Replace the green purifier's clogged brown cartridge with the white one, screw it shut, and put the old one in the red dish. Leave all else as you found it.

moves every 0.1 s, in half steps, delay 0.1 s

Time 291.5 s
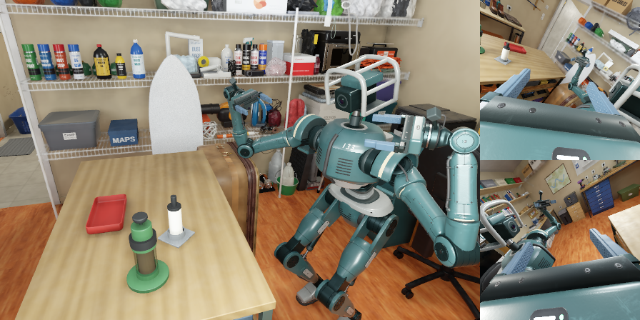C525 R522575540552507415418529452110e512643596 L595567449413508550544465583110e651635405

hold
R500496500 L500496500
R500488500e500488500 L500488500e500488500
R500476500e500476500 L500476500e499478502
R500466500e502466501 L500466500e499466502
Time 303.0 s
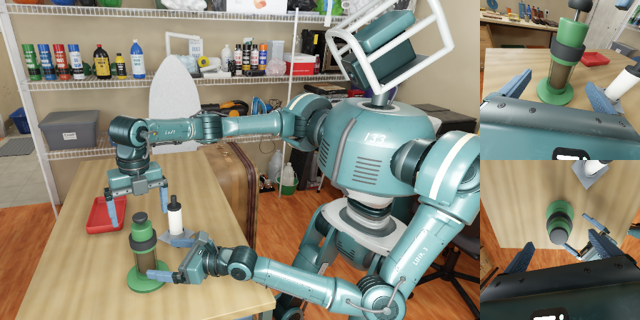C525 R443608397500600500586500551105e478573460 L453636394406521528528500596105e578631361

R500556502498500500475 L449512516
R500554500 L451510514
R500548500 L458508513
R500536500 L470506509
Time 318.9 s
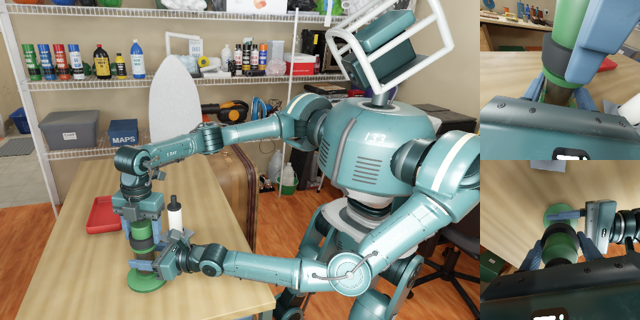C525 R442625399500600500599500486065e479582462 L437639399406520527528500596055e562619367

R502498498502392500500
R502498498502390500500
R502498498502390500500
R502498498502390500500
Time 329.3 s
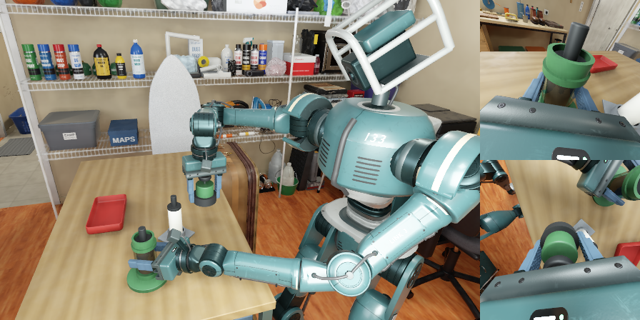C525 R480614431499600500406499465065e480574503 L437639399406520527528500596055e562619367

R539556533500536498500
R527566523498534498500
R518580513498534498500
R508590504500534498500
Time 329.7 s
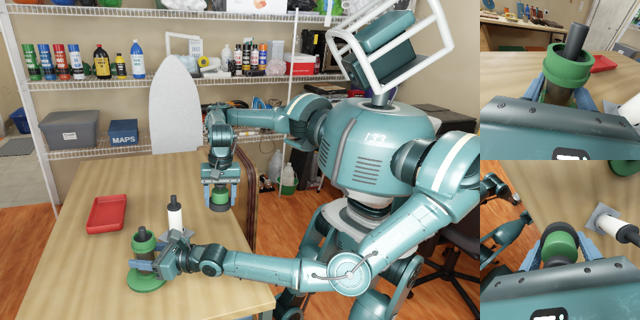C525 R489626438499600500400499491065e484578512 L437639399406520527528500596055e562619367

R502594502500534498500
R500590500498532500500
R500576498498524500500
R500556498500516500500e500514494
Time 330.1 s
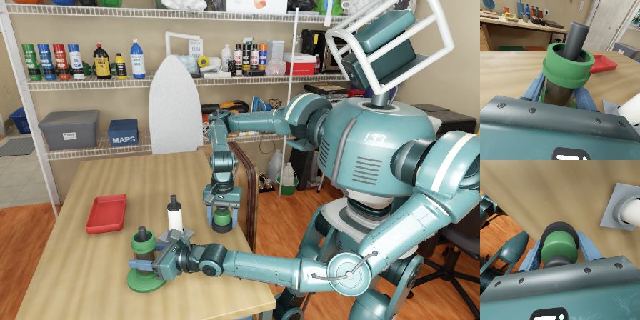C525 R490646439500600500401500517065e486585513 L437639399406520527528500596055e562619367

R500536498
R500522498
R500510500
hold
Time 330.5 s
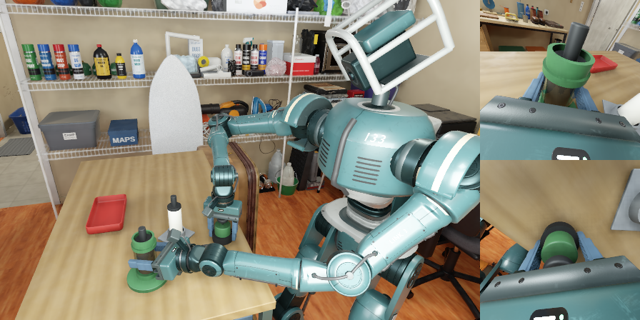C525 R490656439500600500403500524065e486588512 L437639399406520527528500596055e562619367

hold
R498502500500500500518
hold
R500500500
hold
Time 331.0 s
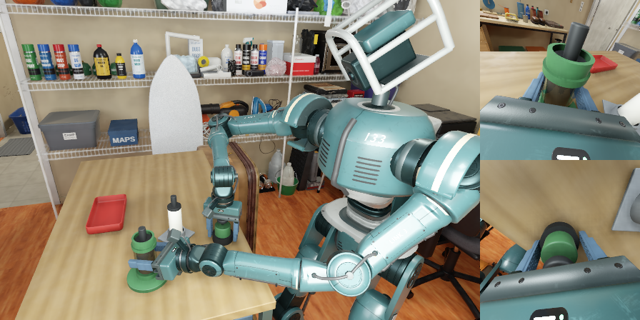C525 R490656439500600500403500524077e486588512 L437639399406520527528500596055e562619367

hold
hold
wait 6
R500488498496502502500
R498474498492506504500
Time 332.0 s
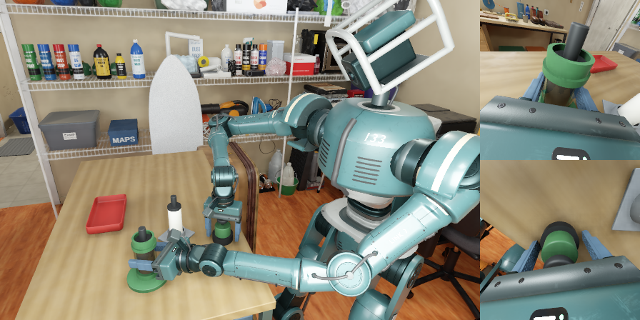C525 R490656439500600500403500524083e486588512 L437639399406520527528500596055e562619367

R496454496486508508500
R496434494482510509500
R496420494478514511500
R494414494476516513468
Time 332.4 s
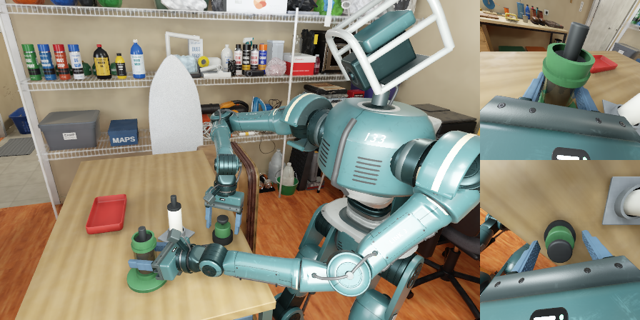C525 R490646438494599490405497530083e488584517 L437639399406520527528500596055e562619367

R490414492474514513500
R486420488474514513500
R473436477474516513500
R457450465474516513500
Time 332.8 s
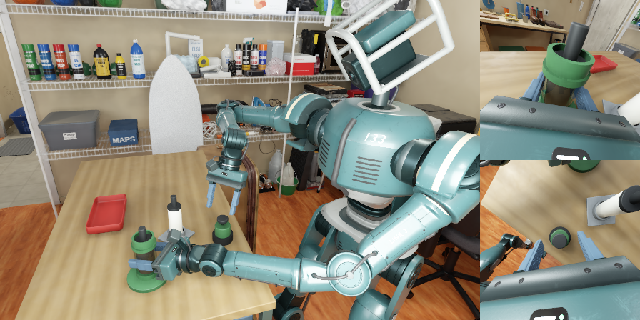C525 R488627436481594472409494541062e492577526 L437639399406520527528500596055e562619367

R444464454474514513500
R436476446473514515500
R430482442473516515500e483506473
R428484440474516513500
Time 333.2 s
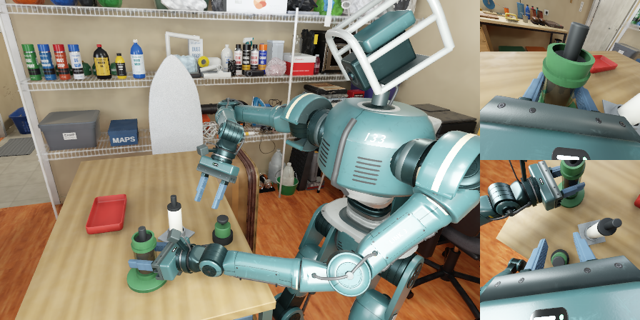C525 R476618427467584457416494553051e491578524 L437639399406520527528500596055e562619367

R426484439474514513500
R428486442476514513500
R432486446476514513500
R440488450478512513500
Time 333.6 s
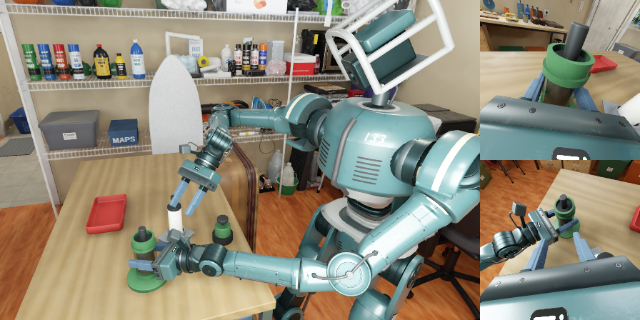C525 R460614414453570447423497564051e487581517 L437639399406520527528500596055e562619367

R455492464484510509500
R473496479490506506500
R486498490
hold
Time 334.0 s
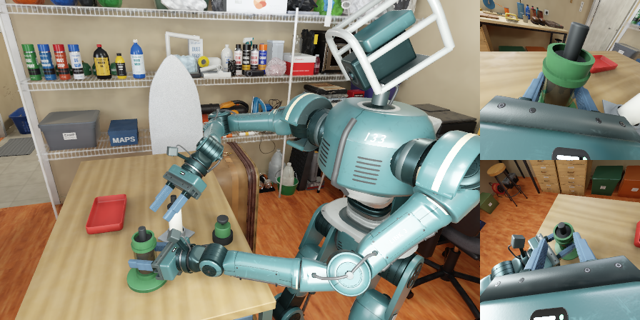C525 R450612406444559442428500569051e485585512 L437639399406520527528500596055e562619367

hold
hold
hold
R494506496500500500482
R486512490
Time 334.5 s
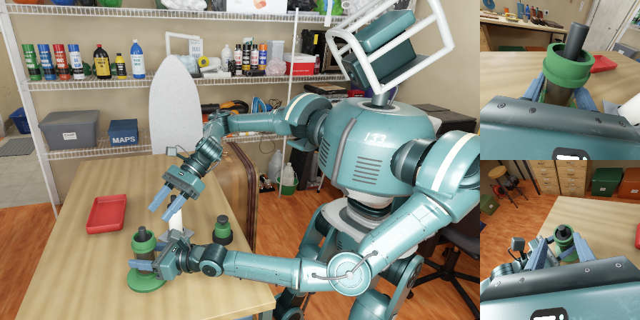C525 R449612406444559442428499569050e485585511 L437639399406520527528500596055e562619367

R477520481
R469526475e491508474
R465530471e491512472
R469528471e491512470
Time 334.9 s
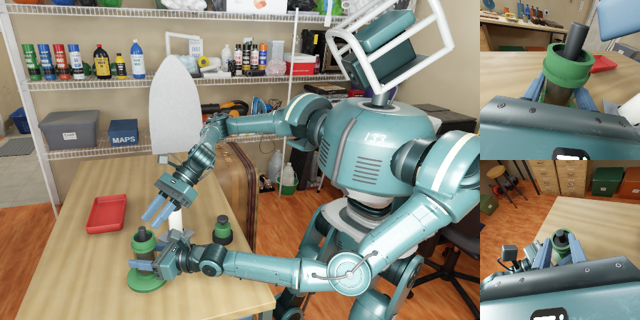C525 R444616401444559442428500569033e483587508 L437639399406520527528500596055e562619367

R479522479
R488512488500502500468
R494506494
R496504498
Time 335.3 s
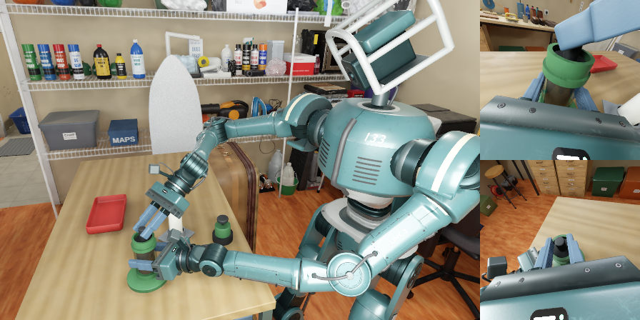C525 R440620397443559442428500570022e482589502 L437639399406520527528500596055e562619367

hold
hold
R498490498 L500514496
R498474498 L500520496
R498450498 L500526496
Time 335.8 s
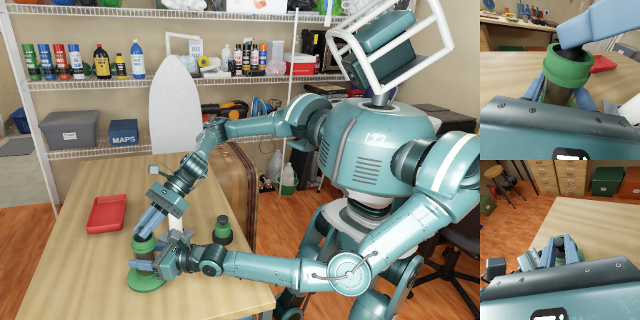C525 R440620397443559442428499570017e482589502 L437639399406520527528500596055e562619367

R500422498 L502528496
R502408498 L504530496
R502396502
R502400502
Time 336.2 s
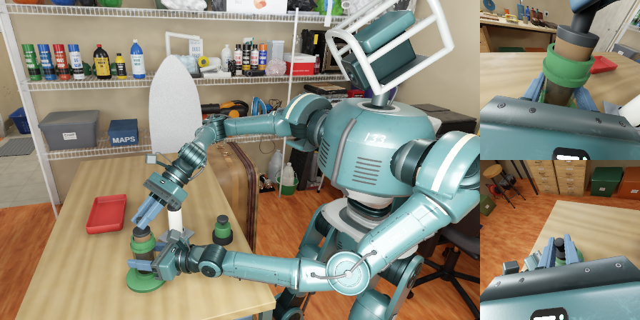C525 R439611397444560444429499570017e481585501 L437639399406519527528500596055e561618367

R500410502e494466498
R500418500e494468496
R498418502498500502500e494468492
R490412514498502502500e496468498
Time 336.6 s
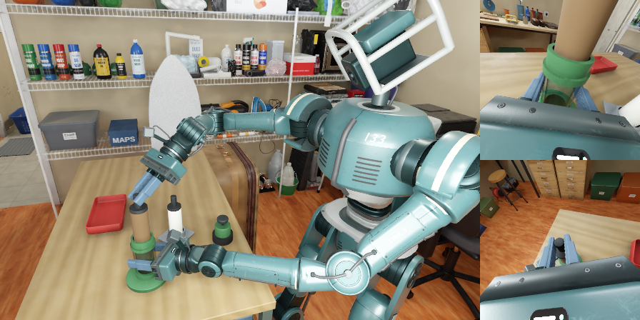C525 R440595397444560443428500570017e480579500 L437639399406519527528500596055e561618367

R477430531500504500500e502474512 Le500500498
R452470552500508500500e509488530 L504524496
R436498572500512500500e516496549 L504520496
R431512580500512500500e520502553 L504516496
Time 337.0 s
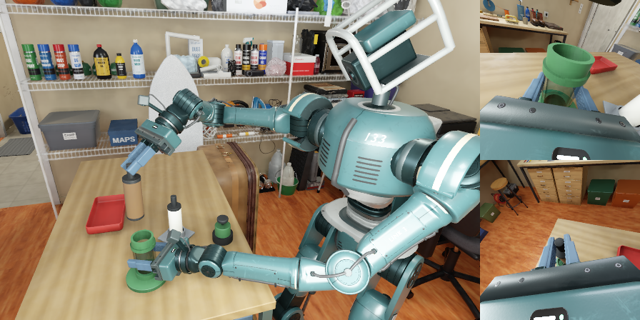C525 R435579404441558444431500572017e480573503 L437639399406518527528500596055e561617367

R429510580502512500500e519500545 L504512496
R431510580502512500500e519498541
R431510580500512500500e519502537
R433508580500512500500e515500529
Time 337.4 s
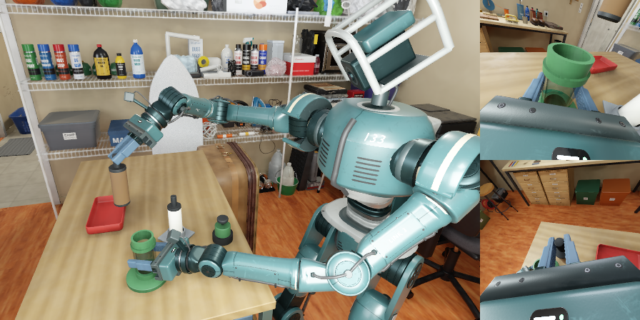C525 R420581422437559449437499578017e484573513 L437639399406519528528500596055e561618366

R433510580500514500500e513496524
R433508580500514500500e513498522
R433510580500512500500e509498516
R433518582502514500500
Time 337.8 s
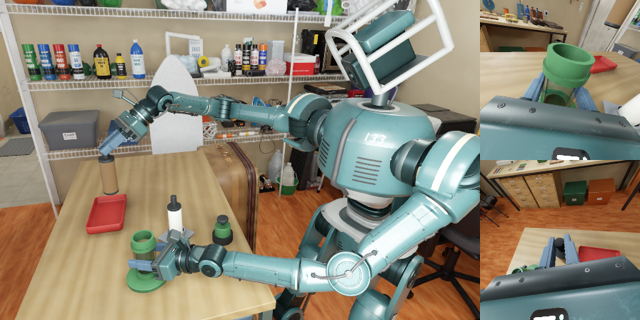C525 R405583440432558455445500584017e487573519 L437639399406519528528500596055e561618366

R435526578500514500500
R442542570500514500500
R450560560500516500500
R467580539500516500500
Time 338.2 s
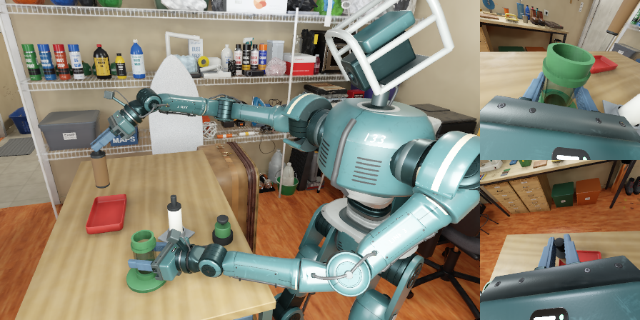C525 R391589458428559463454500589017e489574521 L437639399406520528528500596055e561618366

R485594518500514500500
R496602504500510500500
R502594500500508500500
R502576500
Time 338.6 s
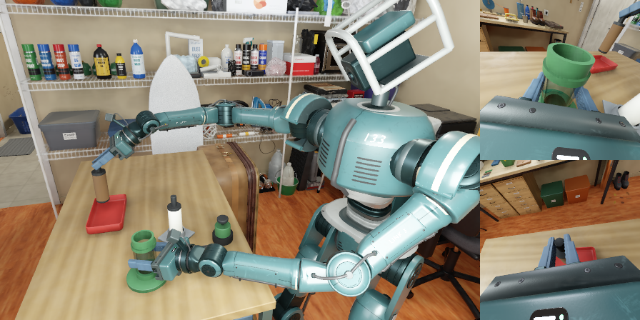C525 R386611464424558471464500593017e489580521 L437639399406520528528500596055e561618366

R502554498
R500536498
R500522498
R500512498
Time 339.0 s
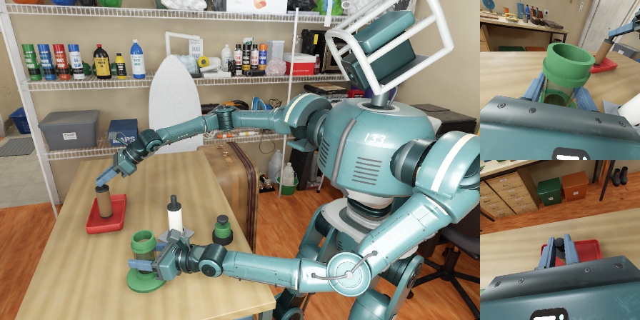C525 R386622464424558472466499594017e489583520 L437639399406520527528500596055e561618366

hold
R500506500500500498500
hold
hold
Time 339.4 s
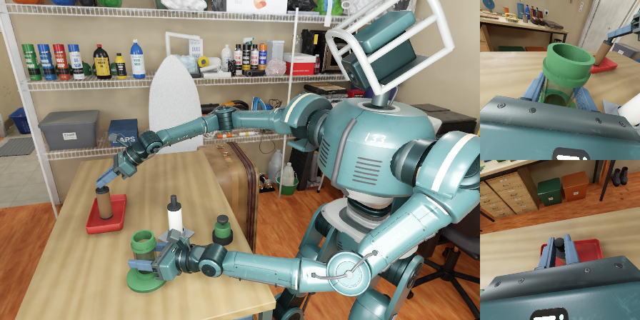C525 R386622464423558472466499594017e489583520 L437639399406520527528500596055e561618366

R498510498500500498519
R498504498
R498502498
hold
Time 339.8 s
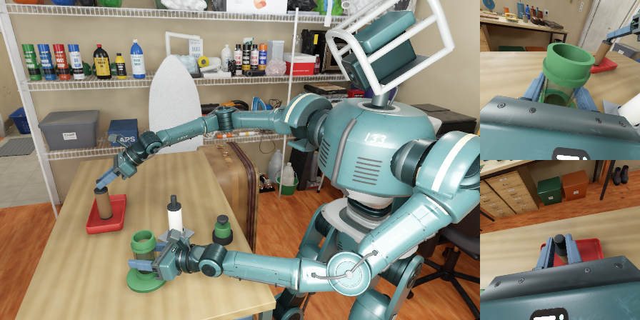C525 R386623463424559472466500594027e489583520 L437639399406520527528500596055e561618366

hold
hold
hold
hold
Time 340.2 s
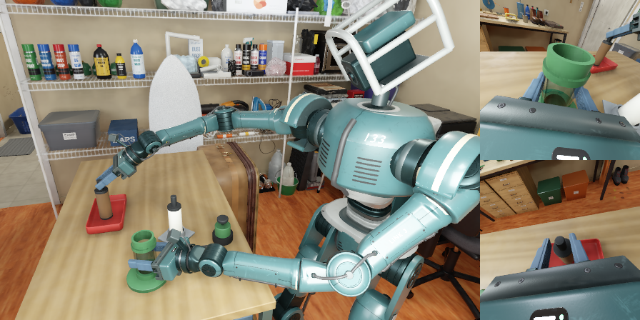C525 R386623463424559472466500594036e489583520 L437639399406520527528500596055e561618366

R498488500500498500524
R498472500500496500500
R500446498500490500500
R508426496502486500500e504472512
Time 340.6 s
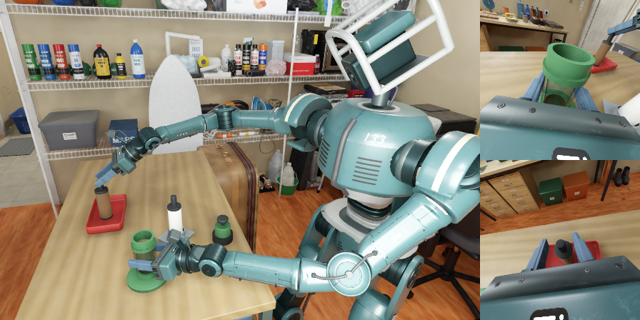C525 R386618464425559470463500593051e489582520 L437639399406520527528500596055e561618366

R536430491502482500500e515466529
R567448486500480500500
R587472483500480500500
R599494481500482500500
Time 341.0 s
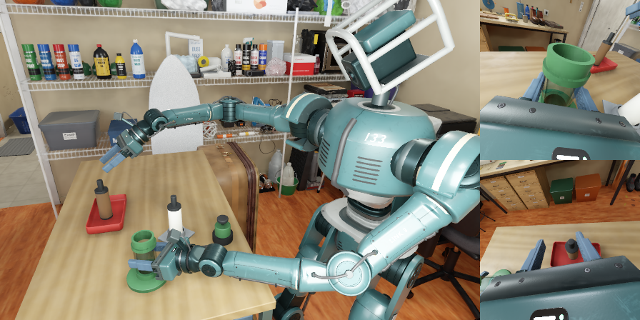C525 R397604461429558460451499587060e493576527 L437639399406520528528500596055e561618366

R605502482500482498500
R605504482500482498500
R605504480498482500500
R605504480498482500500
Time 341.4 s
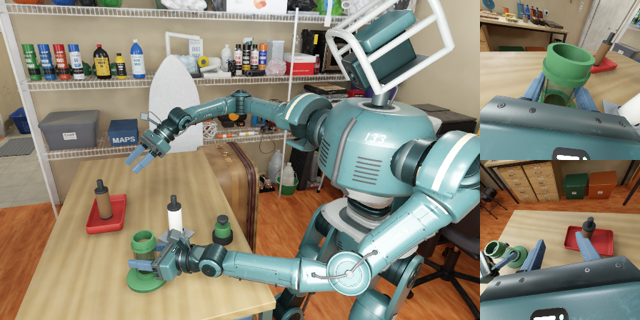C525 R420603457435558451440499580060e503571538 L437639399406520527528500596055e561618366

R607504480500482498500
R605504482500482498500
R605506480500482498500
R601514477500480498500
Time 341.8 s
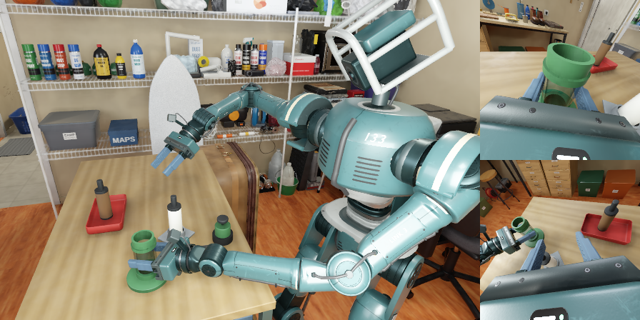C525 R443604453442558443430499571060e514565545 L437639399406520528528500596055e561618366

R581532471500480500500
R557546468500480500500
R529544473500484498500
R505532482500492498500
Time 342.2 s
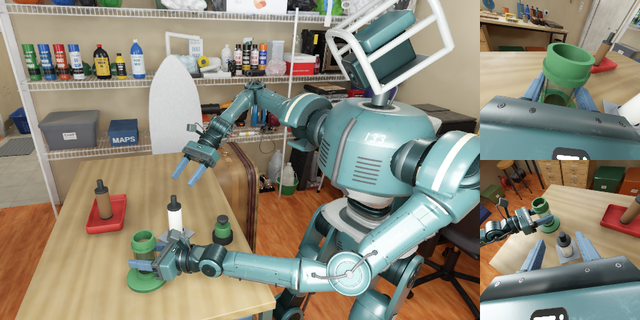C525 R459611446451559436420499560060e518563547 L437639399406520527528500596055e561618366

R496516492
hold
hold
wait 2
R490510498500498500473
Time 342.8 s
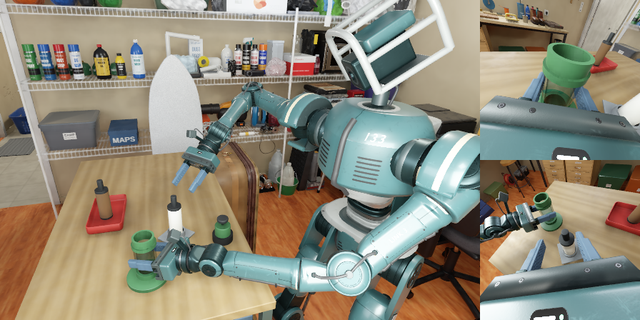C525 R459614445452559435419499559060e515564546 L437639399406520527528500596055e561618366

R482522493
R473532483
R469536475
R475530475
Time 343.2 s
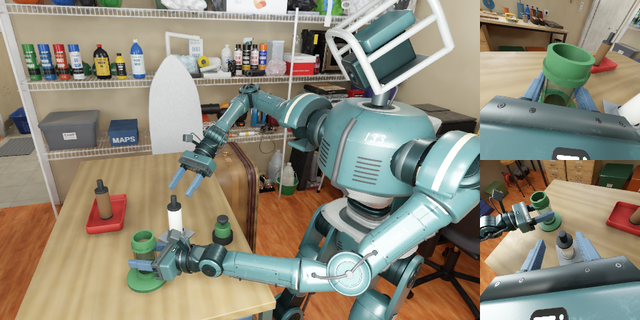C525 R455618443453559434418499558059e512567544 L437639399406520527528500596055e561618366

R485520479500502500460
R492510490500502500460
R496504496
hold
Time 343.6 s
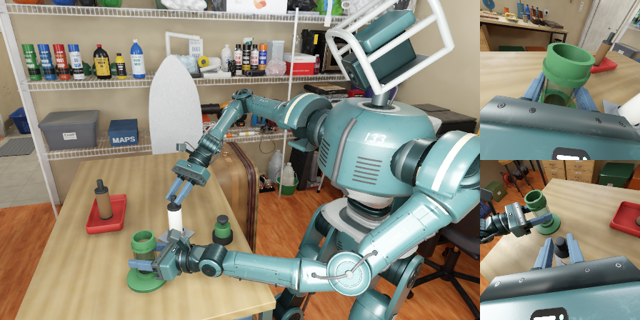C525 R451623439452559435419499558023e506571540 L437639399406520527528500596055e561618366

hold
R498488500
R498472500
R498442500
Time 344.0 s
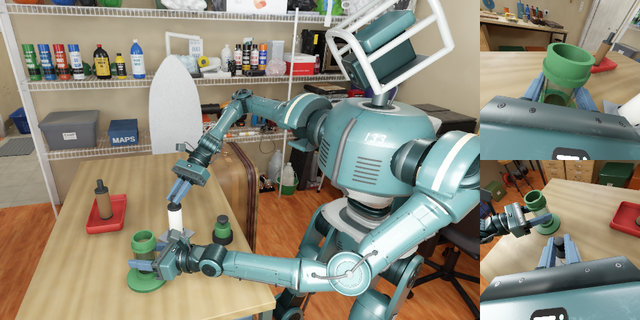C525 R451622439452559435419499559017e506571540 L437639399406520527528500596055e561618366

R498416500500502500500
R496402500500504500500
R494398498500506502500
R491398482500508502500
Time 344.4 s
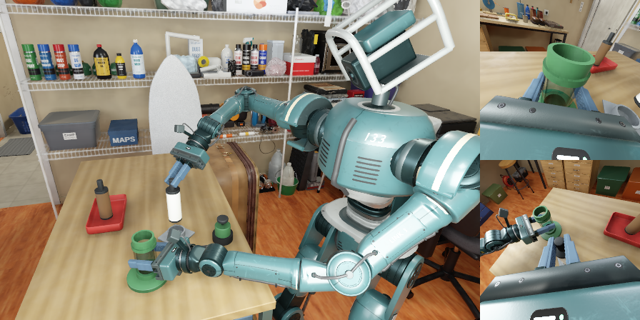C525 R451605439452559436420500560017e508568542 L437639399406520527528500596055e561618366

R487406462498508500500
R480424437498508500500
R475444417500508502500e419514415 Le500500500
R473462403500506502500
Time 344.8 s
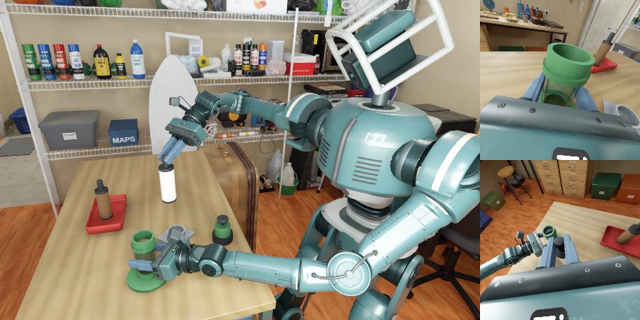C525 R449585431448559438423500564017e499571533 L437639399406520527528500596055e561618366

R471474399498506502500
R471486399498506500500
R475496403498506500500
R481522423
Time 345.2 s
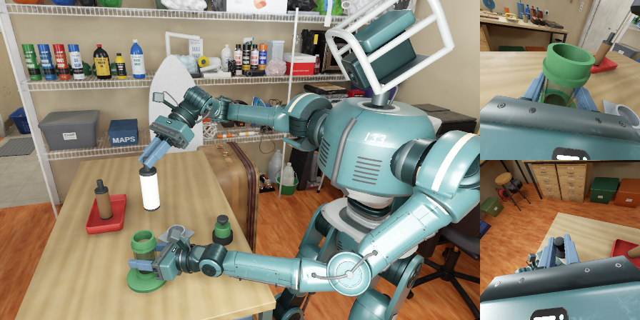C525 R442579409445559441426500568017e483573510 L437639399406520527528500596055e561618366

R486548449500504500500
R491550476
R498536492
R500520500
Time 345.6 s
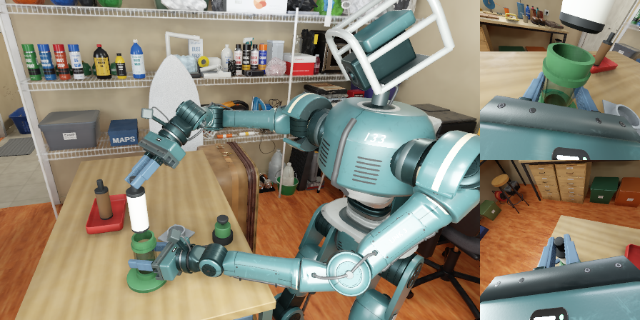C525 R439586397443559442428500570017e479576499 L437639399406520527528500596055e561618367

hold
hold
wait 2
R500508502
R500516502
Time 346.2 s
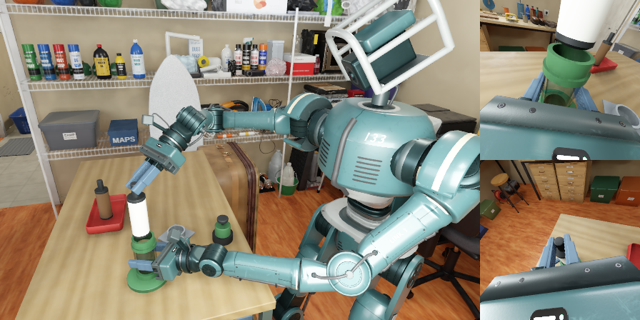C525 R439588397443559442428500570017e479577499 L437639399406520527528500596055e561618366

R500522500
R500526500
R500536500
R498552500e504512508
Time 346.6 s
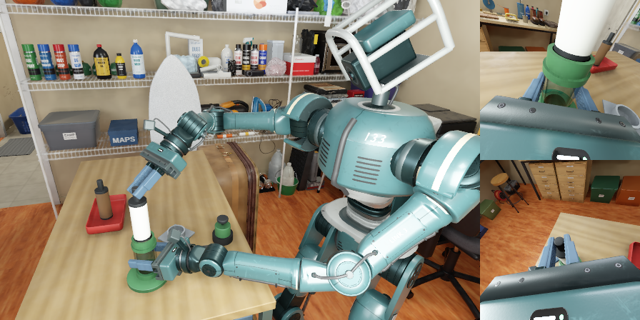C525 R440592397443558442428500570017e480579500 L437639399406520527528500596055e561618366

R496570500
R496582498
R496586498500500498500
R496584498
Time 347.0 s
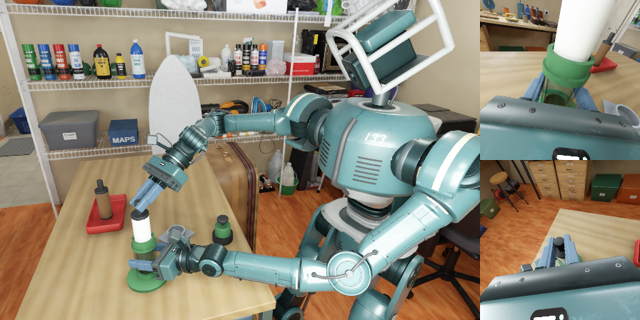C525 R440603397443558442428500570017e481583502 L437639399406520527528500596055e561618366

R498568500
R498550498
R498532498
hold
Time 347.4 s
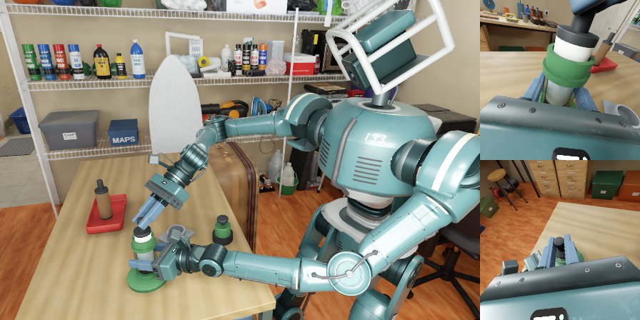C525 R440614397443558442428500570017e482588502 L437639399406520527528500596055e561618366

hold
hold
hold
R496522500
R496530500
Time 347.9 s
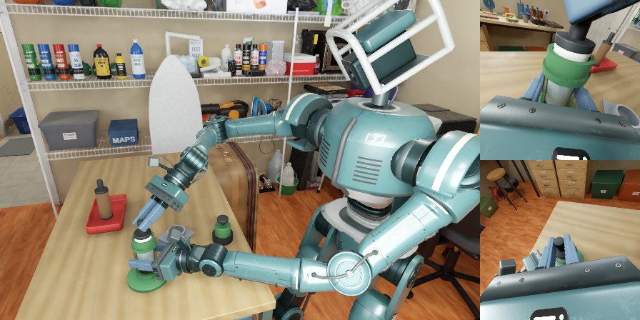C525 R440615397443558442428499570017e482588502 L437639399406520527528500596055e561618366

R496538500
R496542500
R498540500
R498534500e500502498
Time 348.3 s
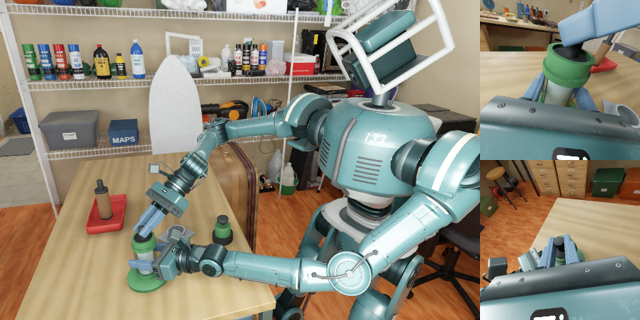C525 R440620397443558442428500570017e482590503 L438639399406520527528500596055e561618366

R498530500e500502498
hold
hold
R496518500
R498510500504500496510
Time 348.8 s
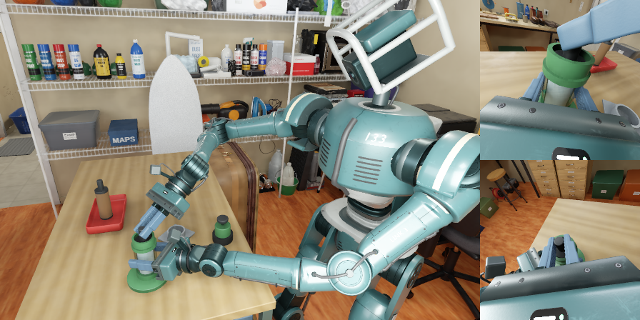C525 R440621397442557441428499570017e482590503 L438639399406520528528500596055e561618366

R498506500504500496506
R498502500
hold
hold
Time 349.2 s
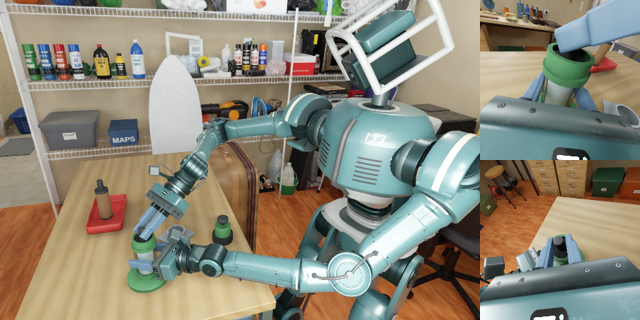C525 R440621397443558442428499570023e482589502 L438639399406520528528500596055e561618366

hold
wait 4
R498504500
hold
hold
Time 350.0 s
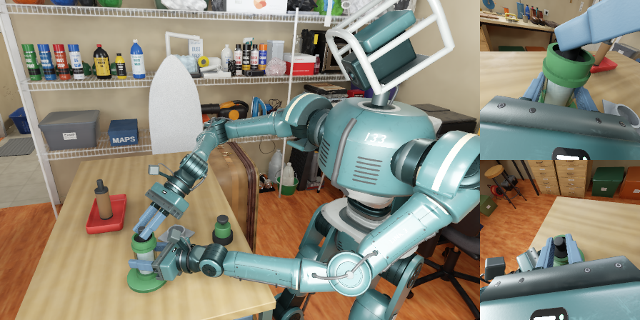C525 R440621397443559442428499570023e482589502 L438639399406520528528500596055e561618366

hold
R498488500
R498470500500500500527
R500448500508494498500
R502430502516486495500
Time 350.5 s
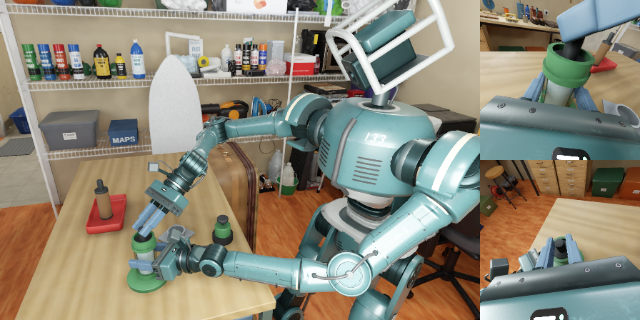C525 R439618397443559442428499570025e482588502 L438639399406520528528500596055e561618366

R512436514522482493500
R527452527526478493540
R546482546526476491540
R562508560526476491540
